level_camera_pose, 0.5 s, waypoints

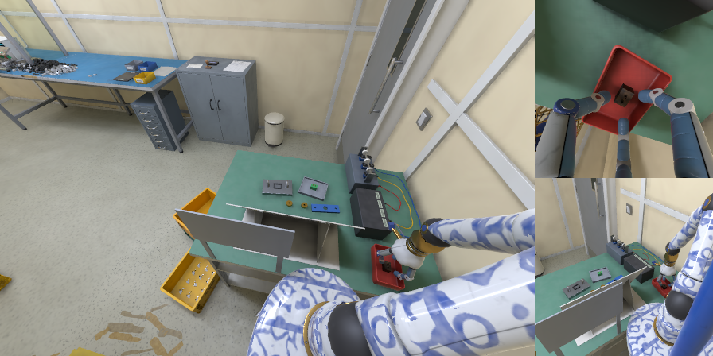R 448 713 217, 0 100 0, 95 0 -31, 47, tips 0 -30 147, 28 16 147, -28 16 147. Base. Head 11 49. Camera 767, 0 75 66, 100 0 0
R612678304500600500595500469047t500500500i500500500m500500500 B500500500 E500500

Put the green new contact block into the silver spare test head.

R612668304500600500595500469045t500503500
